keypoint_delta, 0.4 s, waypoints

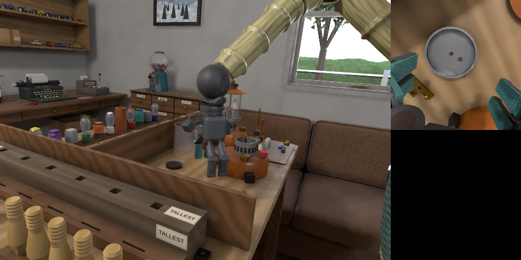R 54 284 658, 2 100 1, -25 -1 97, 112. Camera 358, 1 27 96, 100 -5 0

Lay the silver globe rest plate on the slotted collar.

R486548479497501500497501500
